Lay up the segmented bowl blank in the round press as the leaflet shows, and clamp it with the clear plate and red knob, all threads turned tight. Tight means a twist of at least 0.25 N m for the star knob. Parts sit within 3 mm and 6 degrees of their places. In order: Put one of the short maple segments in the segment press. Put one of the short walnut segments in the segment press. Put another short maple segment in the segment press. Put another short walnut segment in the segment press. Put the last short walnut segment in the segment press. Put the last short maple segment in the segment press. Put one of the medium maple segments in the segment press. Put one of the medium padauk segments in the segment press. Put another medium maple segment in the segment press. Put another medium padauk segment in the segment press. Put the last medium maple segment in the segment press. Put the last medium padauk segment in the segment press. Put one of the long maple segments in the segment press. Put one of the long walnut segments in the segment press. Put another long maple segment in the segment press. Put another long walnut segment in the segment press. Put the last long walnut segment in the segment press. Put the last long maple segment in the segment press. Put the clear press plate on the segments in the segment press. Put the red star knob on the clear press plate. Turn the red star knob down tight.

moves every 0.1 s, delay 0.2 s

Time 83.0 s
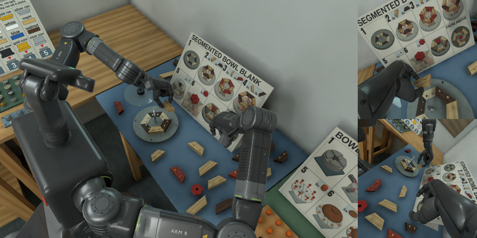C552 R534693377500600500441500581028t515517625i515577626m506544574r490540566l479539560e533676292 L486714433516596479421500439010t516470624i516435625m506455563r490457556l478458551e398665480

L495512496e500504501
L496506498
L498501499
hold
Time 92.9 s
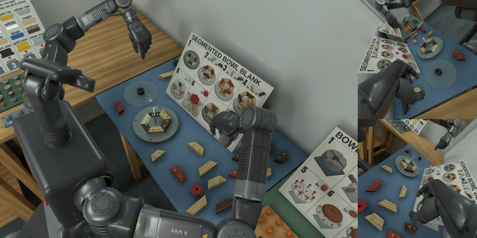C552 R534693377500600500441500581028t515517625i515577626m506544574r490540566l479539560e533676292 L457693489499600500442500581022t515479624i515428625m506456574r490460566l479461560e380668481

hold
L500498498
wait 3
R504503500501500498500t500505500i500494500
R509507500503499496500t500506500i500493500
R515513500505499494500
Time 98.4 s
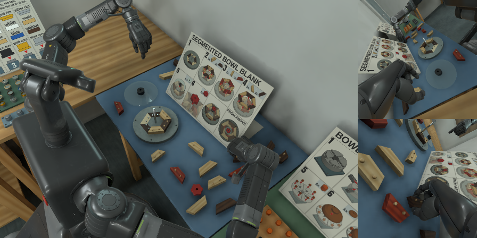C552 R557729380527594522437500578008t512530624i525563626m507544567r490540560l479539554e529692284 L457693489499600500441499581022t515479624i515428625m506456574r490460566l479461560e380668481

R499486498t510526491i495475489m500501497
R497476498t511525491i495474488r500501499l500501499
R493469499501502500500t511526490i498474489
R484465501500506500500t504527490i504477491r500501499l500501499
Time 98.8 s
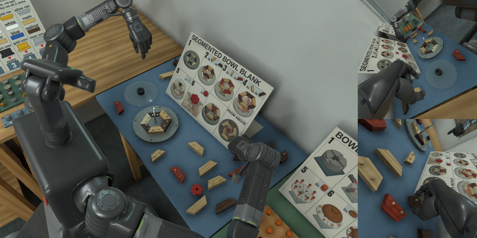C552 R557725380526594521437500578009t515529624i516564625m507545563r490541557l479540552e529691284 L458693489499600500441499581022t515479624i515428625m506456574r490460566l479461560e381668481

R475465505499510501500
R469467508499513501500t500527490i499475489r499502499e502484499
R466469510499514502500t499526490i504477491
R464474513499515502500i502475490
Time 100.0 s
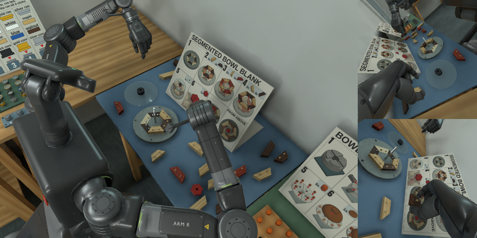C552 R519698399529595509479498598009t520530624i516564625m507545563r490543556l478541551e534678299 L458693489499600500441499581022t515479624i515428625m506456574r490460566l479461560e381669481

R463496531502509501500
R464495531502510500500
R464495530503510500500t499525491
R465495529503510500500
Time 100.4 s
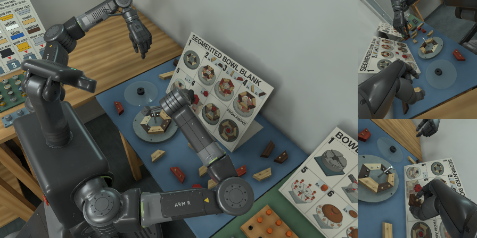C552 R505697410529595508491495599009t519530624i516564625m507545563r490543556l478541551e535674318 L457693489499600500441499581022t515479624i515428625m506456574r490460566l479461560e381669481

R466496529502509501500
R466495529502509500500e478486549
R465495529503509500500
R465494530503510500500
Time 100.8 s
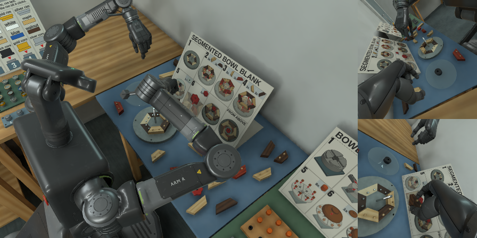C552 R491695423530595506505492600010t518530624i516564625m507545563r490543556l478541551e529670340 L457693489499600500441499581022t515479624i515428625m506456574r490460566l479461560e381669481

R468499528502509500500
R476513520502507500500
R484529510502505500500e487505517
R492538500
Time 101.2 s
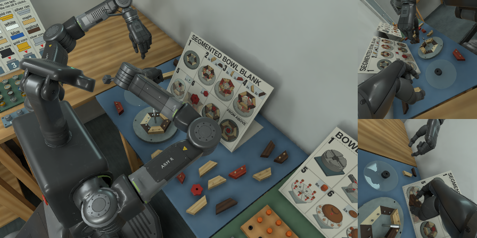C552 R475695437530595505520489597010t517530624i516564625m507545563r490543556l478541551e517665359 L457693489499600500441499581022t515479624i515428625m506456574r490460566l479461560e381668481

R497538493
R499535490e503518498
R499530491
R500523492t500526491
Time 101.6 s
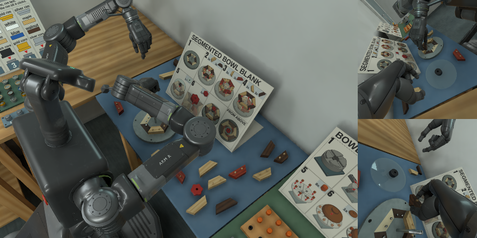C552 R472710437530595505523488597010t517530624i516564625m507545563r490543556l478541551e515670363 L458693489499600500441499581022t515479624i515428625m506456574r490460566l479461560e381668481

R500518492
R500511493
R500506495
hold
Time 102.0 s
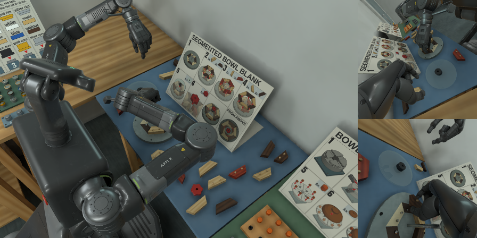C552 R472720434530595505523488597010t515530624i516564625m507545563r490543556l478541551e516676361 L457693489499600500441499581022t515479624i515428625m506456574r490460566l479461560e381668481

hold
R501500499
hold
hold
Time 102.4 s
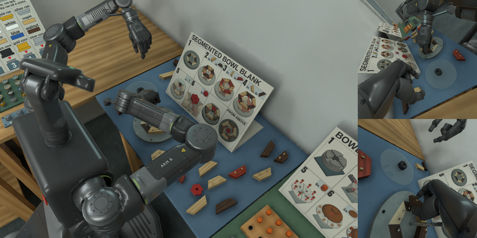C552 R472721433530595505523488597010t514530624i516564625m507545563r490543556l478541551e517677361 L457693489499600500441499581022t515479624i515428625m506456574r490460566l479461560e381668481

R500497498t504524492i503476491
R500495498t504522493i502478492
R500495498499498501500t504520493i502480493
R500497498499496502500t504519494i503481494
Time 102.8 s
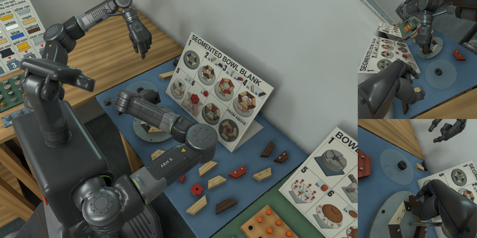C552 R472721433530595505523488597010t514529624i516564625m507545563r490543556l478541551e517677361 L457693489499600500441499581022t515479624i515428625m506456574r490460566l479461560e381668481

R500498499499495502500i503482494
R500499499498495502500t502518494
R500499499498494502500t501517495i503483494
R500499499498493503500
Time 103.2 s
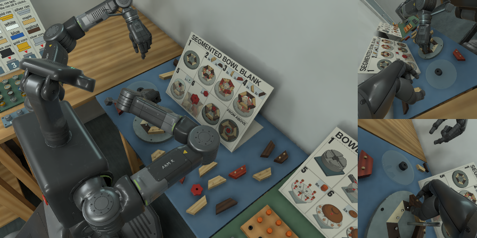C552 R472720433528596505519490598010t516529624i515564625m507545563r490543556l478541551e518677359 L458693489499600500441499581022t515479624i515428625m506456574r490460566l479461560e381668481

R500498499498493503500
R500498499498493503500
R501498499498494503500e504497495
R501499498498494502500t501517495
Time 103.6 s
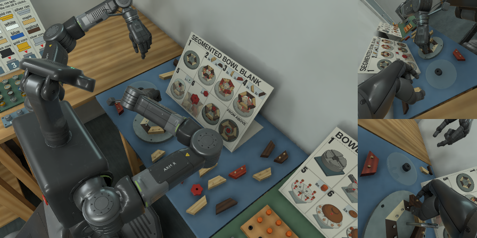C552 R472720433524597504508494599010t516529624i515564625m507545563r490543556l478541551e520677357 L457693489499600500441499581022t515479624i515428625m506456574r490460566l479461560e381668481

R500499498498495502500i503484495
R500499499499495502500
R500501498499497501500
R500503498499498501500
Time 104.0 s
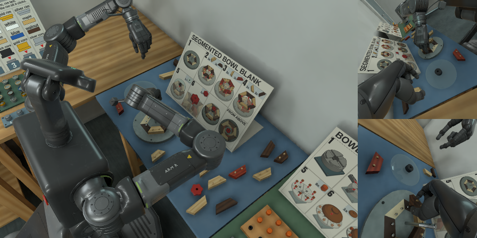C552 R472720433521598503501497600010t516529624i516564625m507545563r490543556l478541551e521676355 L457693489499600500441499581022t515479624i515428625m506456574r490460566l479461560e381669481

R500505498
R500504498
hold
hold
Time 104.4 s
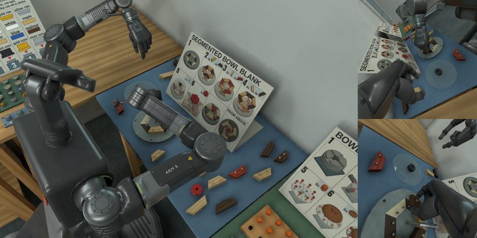C552 R472722433519598502498498600010t516529624i516564625m507545563r490543556l478541551e522678354 L457693489499600500441499581022t515479624i515428625m506456574r490460566l479461560e381669481

hold
R500499499
hold
R501499499
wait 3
